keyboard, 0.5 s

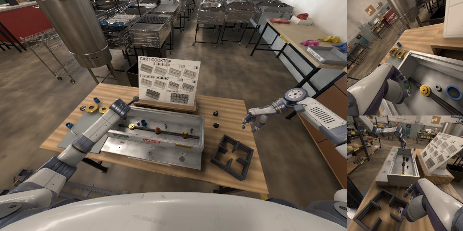R 389 512 317, -23 87 -44, -89 0 46, 17, tips 15 24 124, 15 70 125, 6 43 74, -10 40 66, -21 39 59. L -318 594 430, 0 100 0, 78 0 -62, 4, tips 16 -33 124, 17 -58 125, 6 -45 62, -10 -42 56, -22 -41 51. Base. Head 0 52. Camera 1524, 0 79 62, 100 0 0

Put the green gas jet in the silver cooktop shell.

R> x1 L> d18 f40 w10 e2 x4
